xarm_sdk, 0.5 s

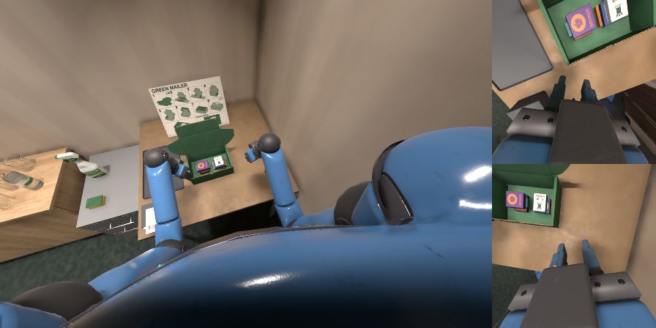R 479 -168 217, 40 12 -91, 31 -95 1, 32. L 497 155 166, 13 -14 -98, -53 -84 5, 32. Base. Camera 92 -20 869, 47 -15 -87, -30 -95 0
right.set_servo_cartesian([478.6, -167.8, 216.8, 179.1, -24.9, 18.4])
right.set_gripper_position(287)
left.set_servo_cartesian([496.7, 155.4, 165.9, 176.8, -10.5, -31.7])
left.set_gripper_position(292)
base.move(0.0, 0.0, 0.0)

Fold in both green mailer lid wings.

right.set_servo_cartesian([577.4, -146.0, 222.2, 179.4, -22.1, 52.2])
left.set_servo_cartesian([598.9, 191.6, 213.4, 177.2, -16.2, -62.8])
left.set_gripper_position(296)
base.move(0.1, 0.0, 0.0)
